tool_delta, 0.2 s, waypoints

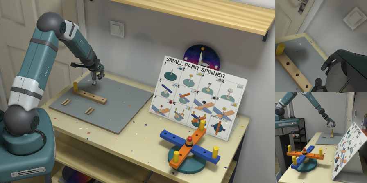R -182 998 1498, 0 100 -1, 34 1 94, 16, tips 17 25 106, 17 68 108, 6 44 74. Camera 1135, 1 57 82, 100 -2 0

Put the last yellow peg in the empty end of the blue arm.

R603521521500500482501t500500500i501500500m500500500
